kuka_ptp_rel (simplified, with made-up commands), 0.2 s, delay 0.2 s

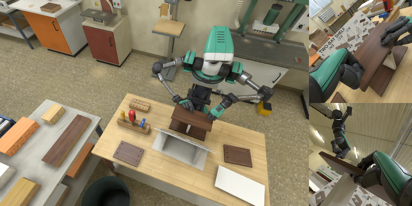R joints 97 59 -115 117 -87 -55 151, 548 -55 187, 77 62 -15, 3 20 98, 10, tips 15 27 125, 23 53 124, 5 51 123, -10 45 58, -22 42 51. L joints 110 53 -84 110 -97 55 -150, 558 74 200, 7 -18 -98, -83 54 -16, 0, tips 21 -44 80, 17 -46 124, 6 -43 74, -10 -41 66, -22 -39 60. Torso joints 176. Base. Camera 1307 -121 1209, -57 -19 -80, -34 94 3

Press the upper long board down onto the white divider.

R: GRIP(0.0)
L: PTP_REL {A1 0.85, A2 -3.27, A3 0.48, A4 -1.24, A5 -1.46, A6 0.42, A7 2.12}
